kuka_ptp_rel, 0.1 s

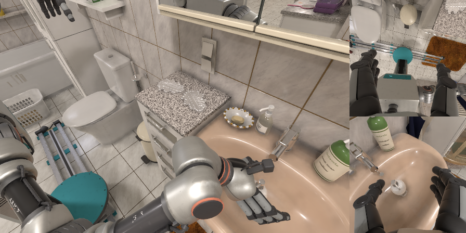R joints -21 74 58 75 -134 72 -71, 440 -908 985, 45 -62 -64, -81 -59 0, 105, tips 0 -62 145, 23 60 147, 0 60 147, -23 60 147. L joints 140 -10 -113 34 -37 115 -44, 479 -70 1280, 0 0 -100, 0 -100 0, 126, tips 0 76 145, 23 -74 147, 0 -74 147, -23 -74 147. Torso joints 561. Base. Camera 197 -867 1440, 50 49 -72, 62 -78 -9

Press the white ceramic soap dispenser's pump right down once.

R: PTP_REL {A1 -0.08, A2 -0.58, A3 2.51, A4 2.79, A5 -0.61, A6 3.29, A7 -0.09}
R: GRIP(105.3)
L: PTP_REL {A1 -0.05, A2 -0.10, A3 -0.05, A4 -0.19, A5 0.00, A6 0.06, A7 -0.07}
